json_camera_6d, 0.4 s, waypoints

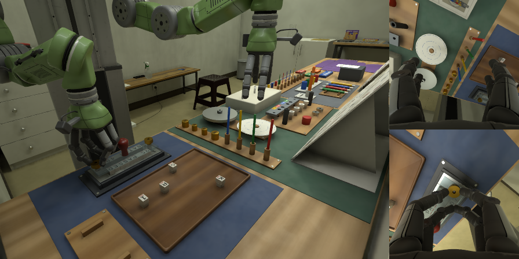R -241 70 561, 3 89 45, -99 -5 15, 18, tips 18 -16 146, 18 18 146, -18 4 142, -18 -6 142. L 175 -120 613, 3 89 46, -39 43 -82, 126, tips 18 74 147, 18 -74 147, -18 -74 147, -18 74 147. Base. Camera 1172, -3 -89 -45
{"right": {"position": [-0.241, 0.070, 0.561], "rotation": [-0.153, 0.453, -0.878, -0.988, -0.047, 0.148], "gripper": 0.018, "thumb": [0.018, -0.016, 0.146], "index": [0.018, 0.018, 0.146], "middle": [-0.018, 0.004, 0.142], "ring": [-0.018, -0.006, 0.142]}, "left": {"position": [0.175, -0.120, 0.613], "rotation": [0.922, 0.151, -0.357, -0.386, 0.430, -0.816], "gripper": 0.126, "thumb": [0.018, 0.074, 0.147], "index": [0.018, -0.074, 0.147], "middle": [-0.018, -0.074, 0.147], "ring": [-0.018, 0.074, 0.147]}, "base": [0.000, 0.000, 0.000]}

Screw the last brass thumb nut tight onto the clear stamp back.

{"right": {"position": [-0.227, 0.074, 0.553], "rotation": [-0.896, 0.223, -0.384, -0.443, -0.394, 0.806], "gripper": 0.003, "thumb": [0.019, 0.000, 0.140], "index": [0.018, -0.004, 0.137], "middle": [-0.018, -0.005, 0.137], "ring": [-0.018, 0.004, 0.137]}, "left": {"position": [0.175, -0.120, 0.613], "rotation": [0.922, 0.150, -0.357, -0.386, 0.431, -0.815], "gripper": 0.126, "thumb": [0.018, 0.074, 0.147], "index": [0.018, -0.074, 0.147], "middle": [-0.018, -0.074, 0.147], "ring": [-0.018, 0.074, 0.147]}, "base": [0.000, 0.000, 0.000]}
